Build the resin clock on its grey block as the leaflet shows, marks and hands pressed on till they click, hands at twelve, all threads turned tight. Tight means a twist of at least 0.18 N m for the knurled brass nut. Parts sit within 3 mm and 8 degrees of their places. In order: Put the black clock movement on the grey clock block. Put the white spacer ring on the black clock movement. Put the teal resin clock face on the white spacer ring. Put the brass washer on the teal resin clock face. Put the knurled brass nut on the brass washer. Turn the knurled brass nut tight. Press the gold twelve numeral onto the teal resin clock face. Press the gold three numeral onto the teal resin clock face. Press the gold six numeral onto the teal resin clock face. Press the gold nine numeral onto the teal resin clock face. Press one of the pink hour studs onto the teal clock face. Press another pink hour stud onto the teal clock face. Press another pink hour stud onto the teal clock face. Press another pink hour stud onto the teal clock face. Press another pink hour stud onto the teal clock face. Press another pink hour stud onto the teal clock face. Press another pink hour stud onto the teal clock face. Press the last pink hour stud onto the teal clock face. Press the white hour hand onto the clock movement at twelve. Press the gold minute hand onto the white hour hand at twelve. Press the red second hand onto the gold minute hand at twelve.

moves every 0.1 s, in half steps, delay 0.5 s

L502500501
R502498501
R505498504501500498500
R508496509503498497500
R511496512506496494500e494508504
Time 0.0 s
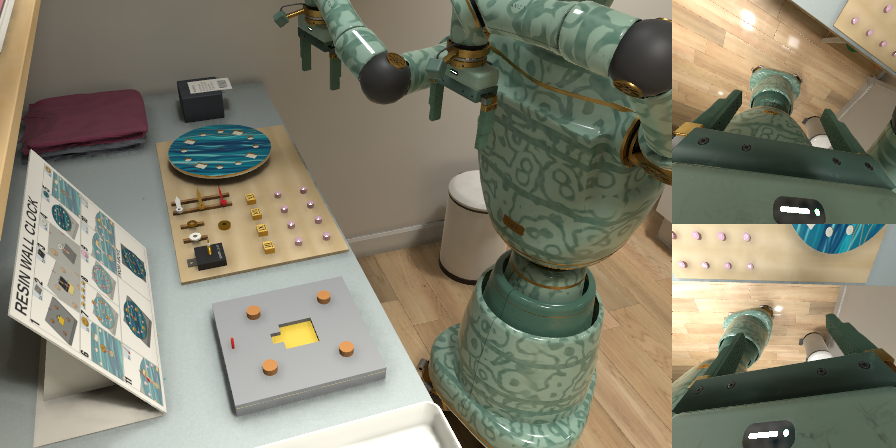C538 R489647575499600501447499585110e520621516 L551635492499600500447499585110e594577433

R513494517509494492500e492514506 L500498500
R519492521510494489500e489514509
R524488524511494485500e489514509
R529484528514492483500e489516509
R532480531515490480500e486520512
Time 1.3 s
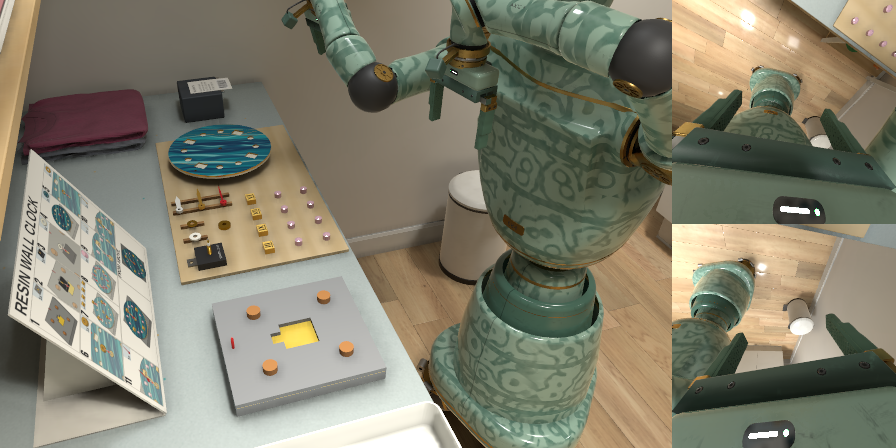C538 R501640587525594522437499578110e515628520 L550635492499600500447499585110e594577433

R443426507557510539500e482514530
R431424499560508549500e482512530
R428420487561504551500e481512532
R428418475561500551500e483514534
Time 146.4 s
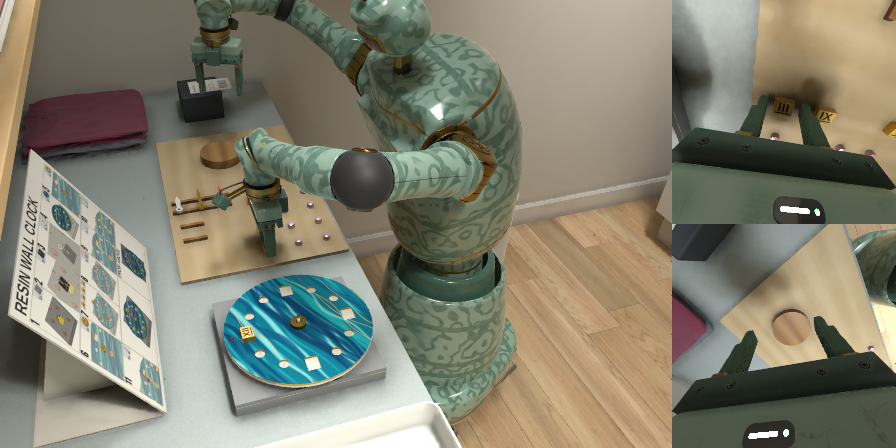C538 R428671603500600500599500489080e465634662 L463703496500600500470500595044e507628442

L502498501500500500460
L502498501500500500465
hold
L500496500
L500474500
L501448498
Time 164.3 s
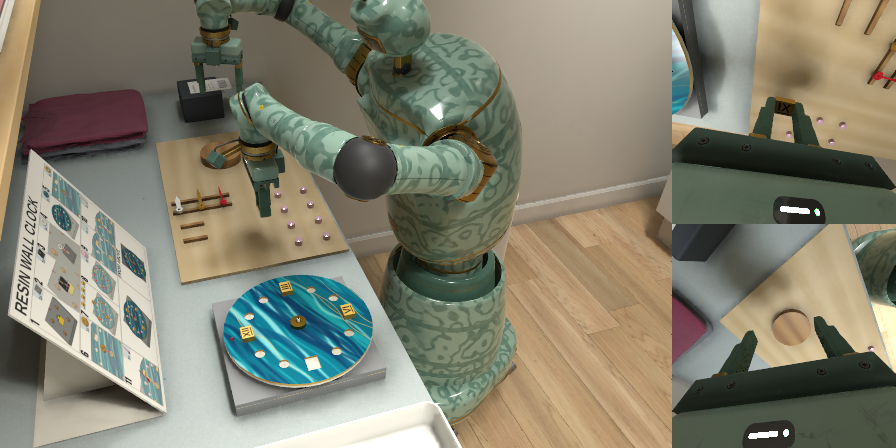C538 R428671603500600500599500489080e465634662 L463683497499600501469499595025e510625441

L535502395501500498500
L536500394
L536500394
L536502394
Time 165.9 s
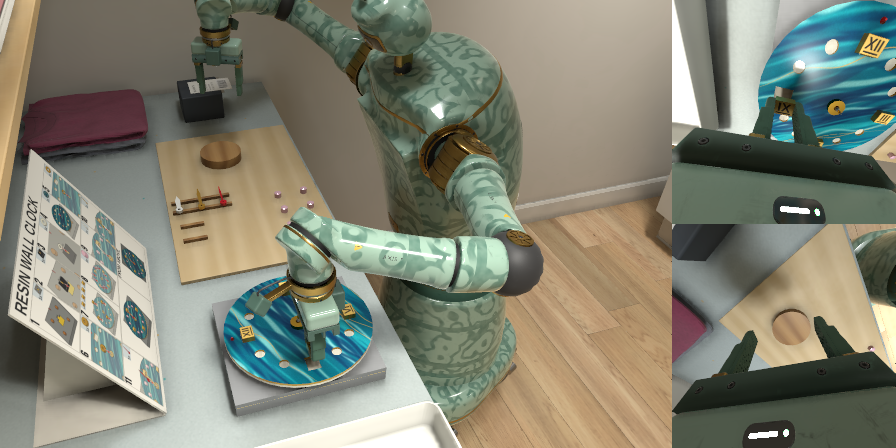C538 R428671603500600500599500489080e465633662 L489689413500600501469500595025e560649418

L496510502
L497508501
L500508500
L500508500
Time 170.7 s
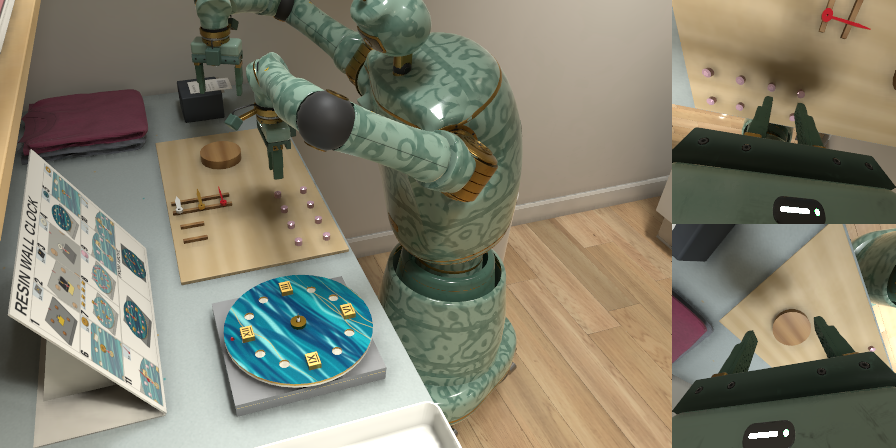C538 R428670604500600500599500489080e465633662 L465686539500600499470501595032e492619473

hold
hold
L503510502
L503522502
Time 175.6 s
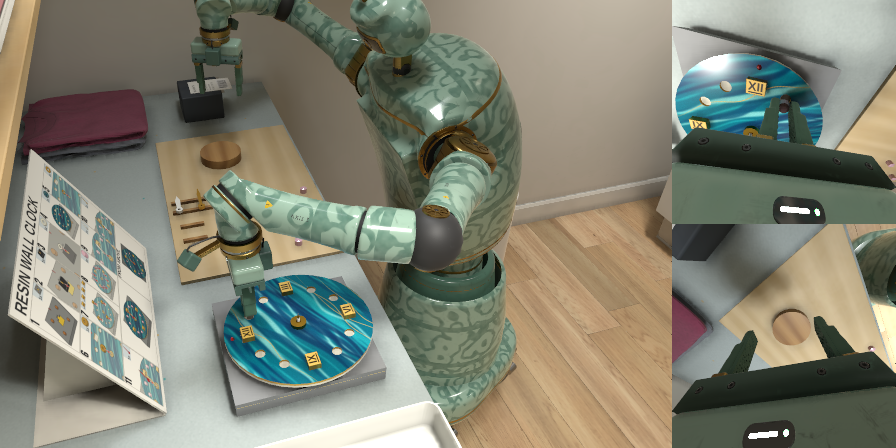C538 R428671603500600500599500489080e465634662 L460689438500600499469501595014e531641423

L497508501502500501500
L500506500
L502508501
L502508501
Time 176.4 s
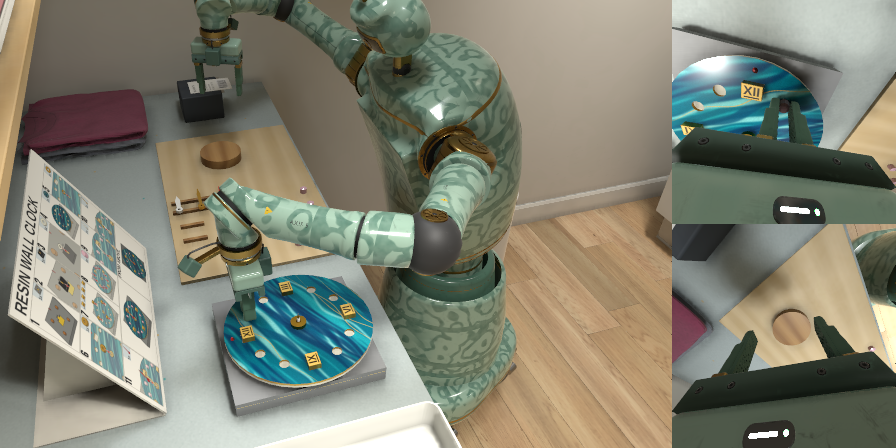C538 R428671603500600500599500489080e465634662 L460692439500600500469500595014e531642423

L502514501
hold
hold
L502508501
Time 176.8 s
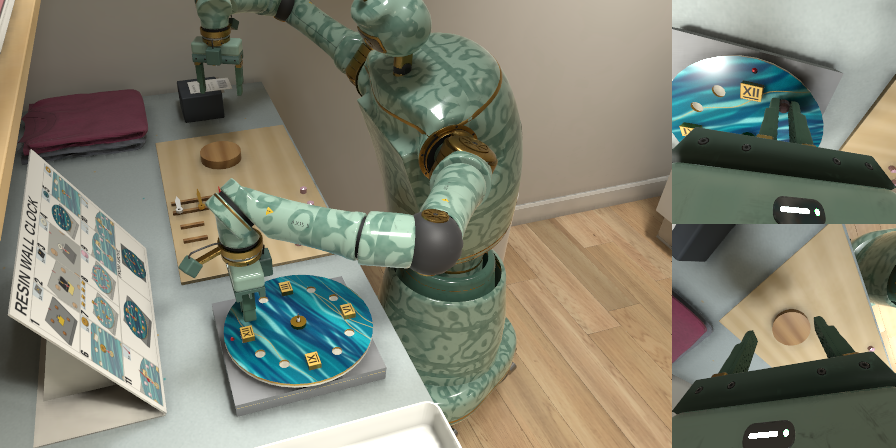C538 R428670604500600500599500489080e465634662 L460693439499600500469500595014e531643423

L502502501
L502500501
L502500501500500500513
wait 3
L502494501
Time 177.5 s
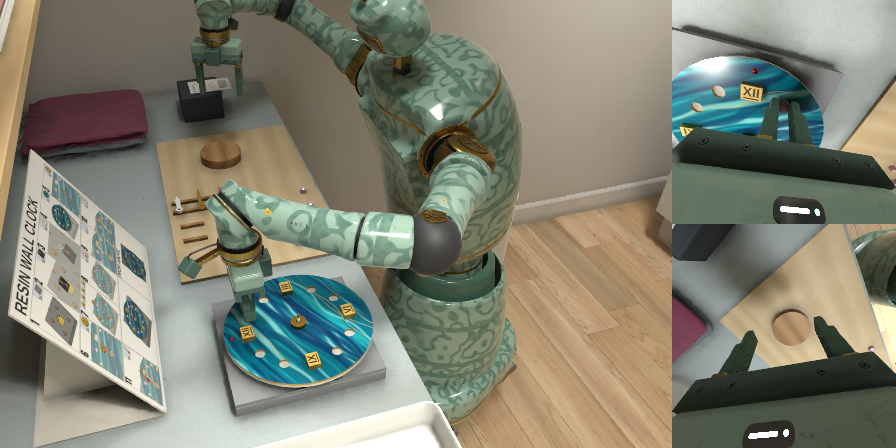C538 R428671603500600500599500489080e465634662 L460693439500600500469500595014e531643423

L501470505
L502446517500500500505
L506448550
L509464584
L510482603
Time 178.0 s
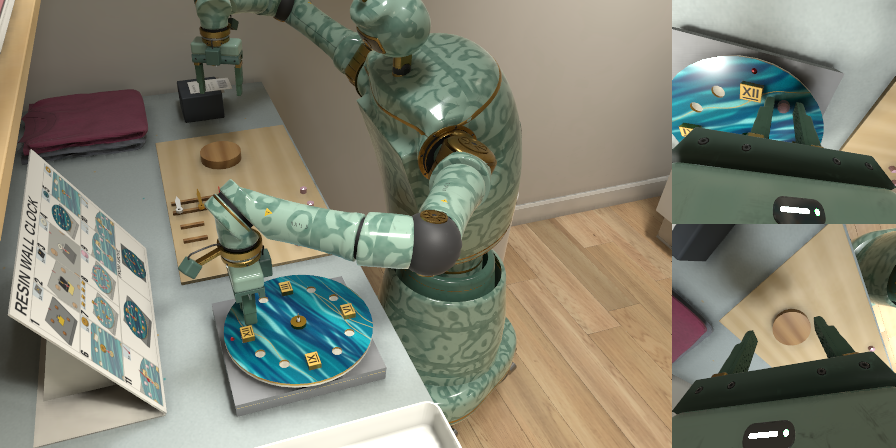C538 R428670603500600500599500489080e465634662 L460693439500600500469500595027e531643423

L512494608
L513498609
L513500609
L513500609
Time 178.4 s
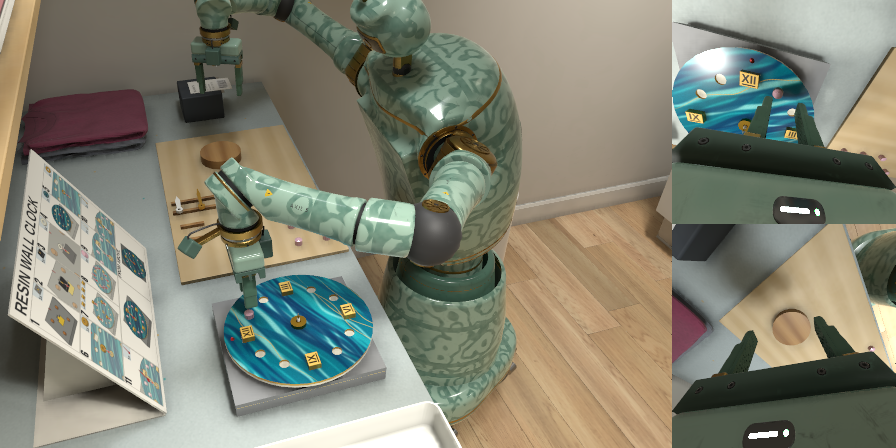C538 R428670603500600500599500489080e465634662 L461684446499600500469500595032e530636425

L512500608
L511500610
L512498608
L512498611
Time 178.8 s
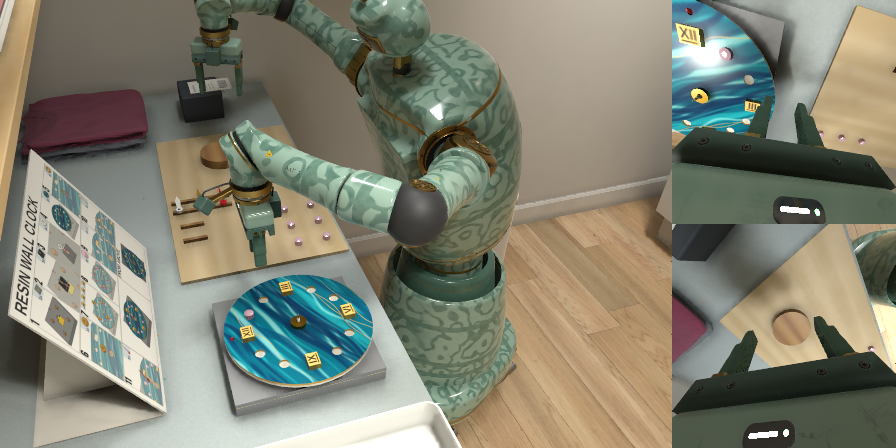C538 R428670603500600500599500489080e465634662 L463682470500600499469500595032e522631430

L512498611
L512502608500500500500
L512508608
L510534591
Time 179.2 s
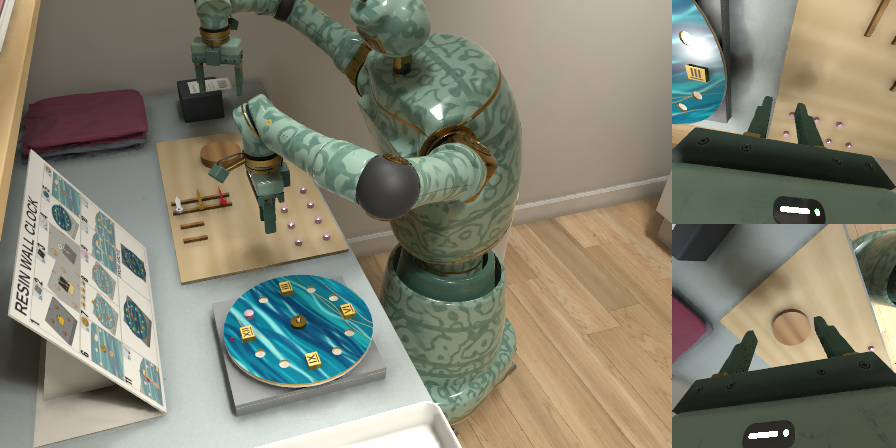C538 R428670603500600500599500489080e465634662 L465682491500600500469500595032e515626437

L509560569e454528543
L506566538e465538521
L502556513e479536504
L503532502e489524498
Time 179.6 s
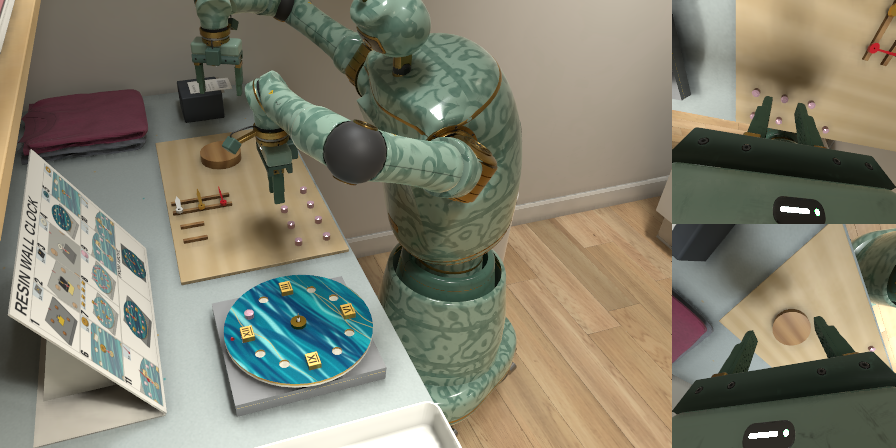C538 R428670603500600500599500489080e465634662 L469683517500600499469501595032e501619456

L502510501
hold
hold
L500510500
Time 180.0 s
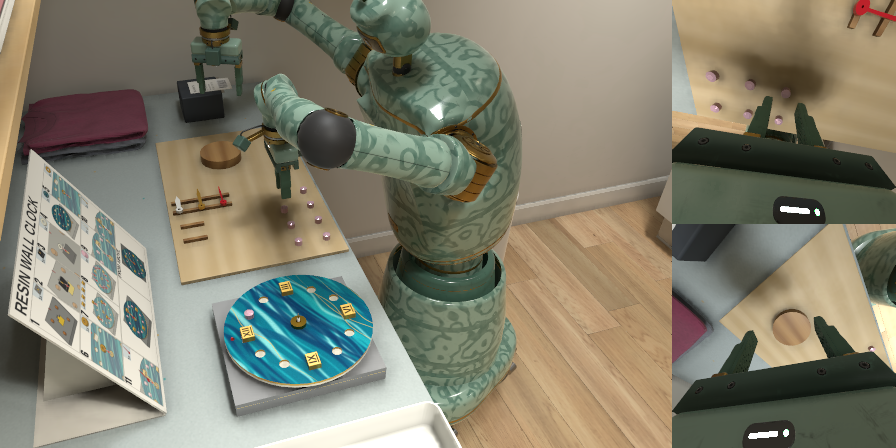C538 R428671603500600500599500489080e465634662 L470693529501600499469501595032e494623463

L500520500
L498524499
L500520500
L500512500
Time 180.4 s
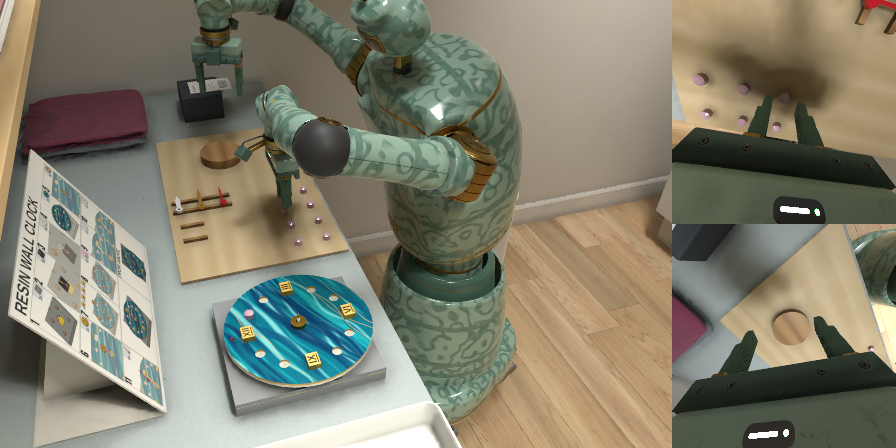C538 R428670603500600500599500489080e465634662 L470697530500600500469500595032e492627462

hold
hold
hold
L502498501499500502483
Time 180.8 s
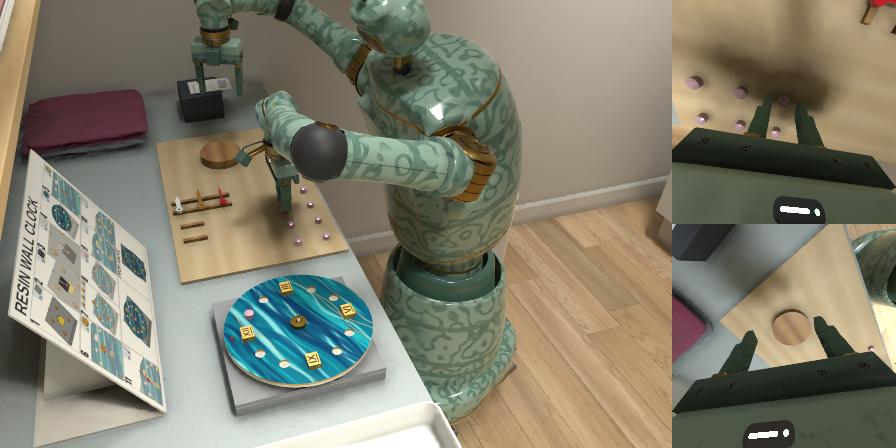C538 R428671603500600500599500489080e465634662 L470702530500600500470500595032e491630463

hold
hold
hold
L500500500500500500492
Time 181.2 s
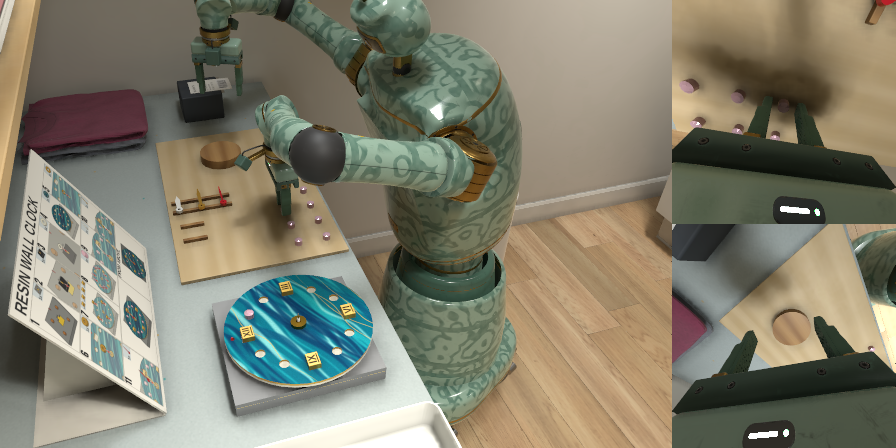C538 R428671603500600500599500489080e465634662 L470703530500600500470500595032e491630463

L500500500500500500492
L500498500500500500493
L503498499500500500493
L503484499500500500493
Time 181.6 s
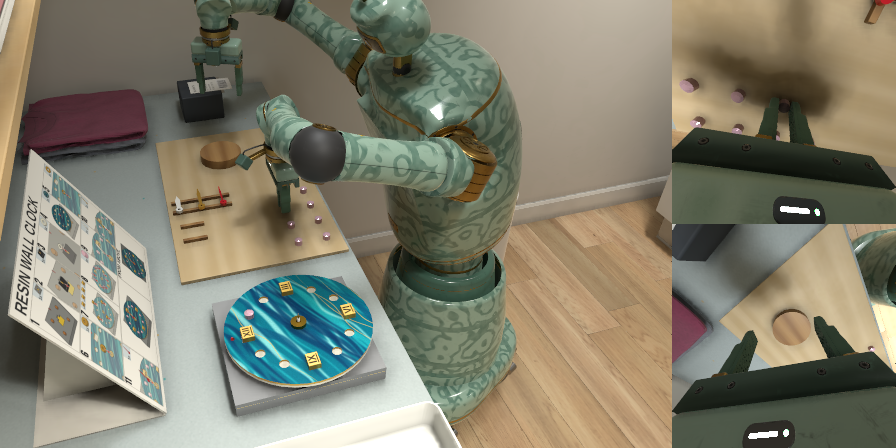C538 R428671603500600500599500489080e465634662 L470703530500600500470500595016e491630463

L500458500
L499432495
L500416484
L500424461
L499448430
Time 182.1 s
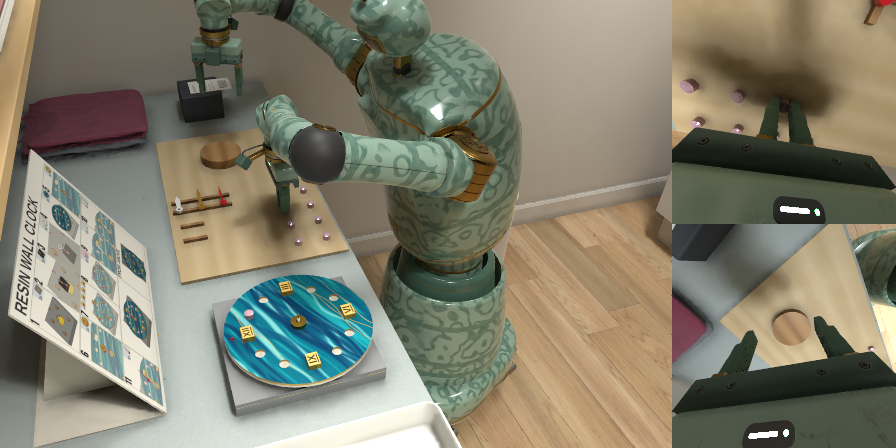C538 R428671603500600500599500489080e465634662 L470703530500600500470500595014e491630463

L497474408501498498500
L498492400
L499500398
L498500400e550532434
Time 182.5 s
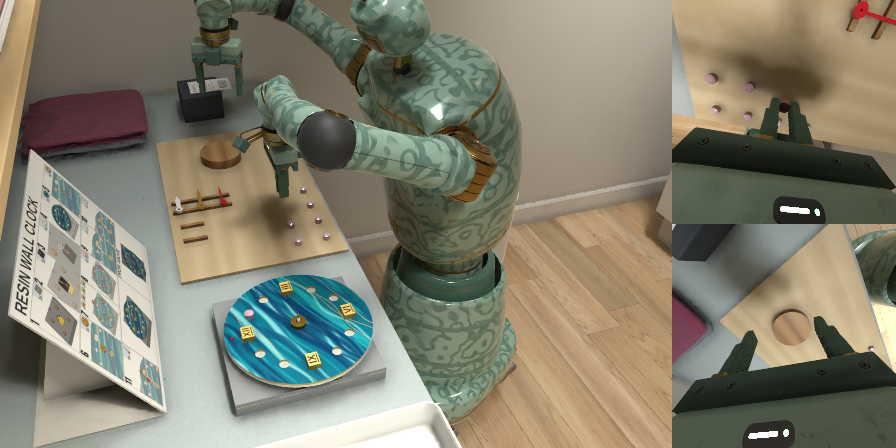C538 R428671603500600500599500489080e465634662 L469687527499600500470500595014e498620459

L498502400e550532441
L497502397
L497500397
L499500398
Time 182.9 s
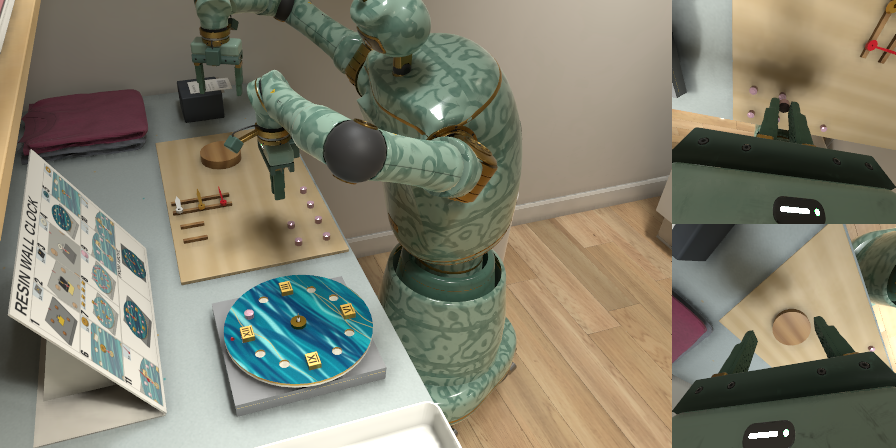C538 R428671603500600500599500489080e465634662 L468682510500600501469499595014e506621448

L497502397
L497502397500500500500
L496508399
L498516402
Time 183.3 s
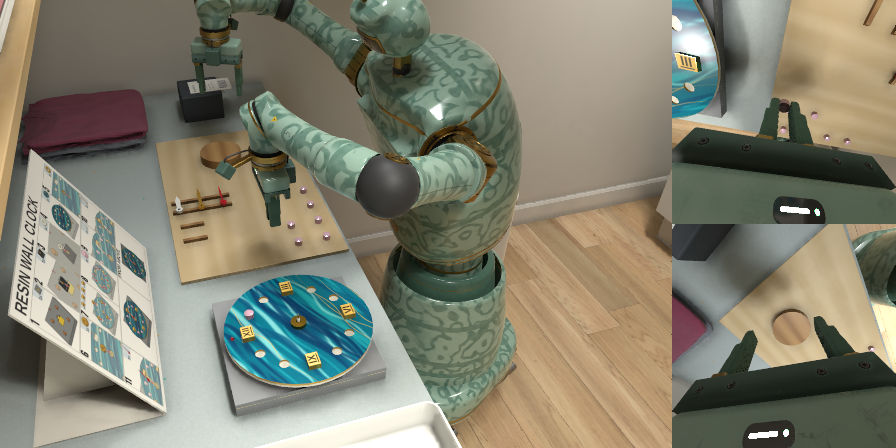C538 R428671603500600500599500489080e465634662 L467682485500600501469499595014e521629432

L498526423
L501538459
L502534485
L502516497
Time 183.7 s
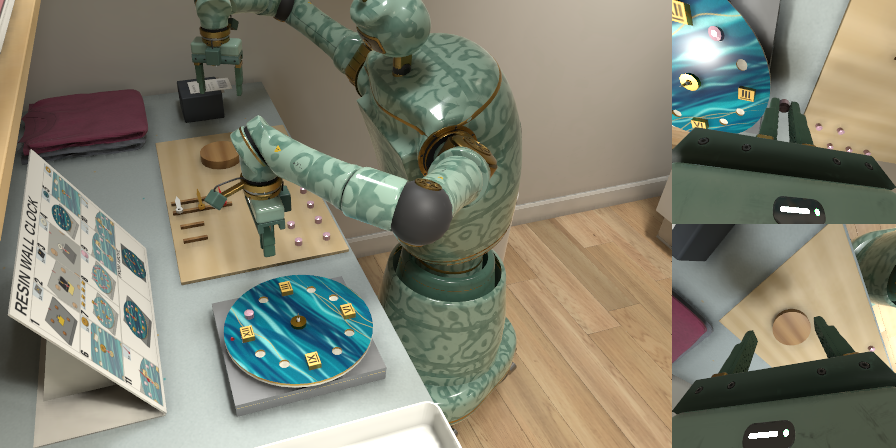C538 R428671603500600500599500489080e465634662 L466682465499600501469499595014e529633427

hold
hold
L500508500
L498514499
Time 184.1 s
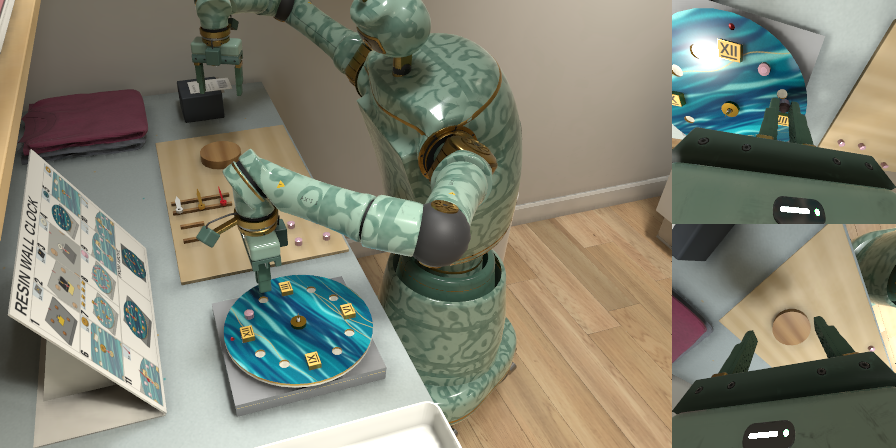C538 R428671603500600500599500489080e465634662 L466689449500600501468499595014e534640423

L498512499
L498508499
L500506500
L502508501
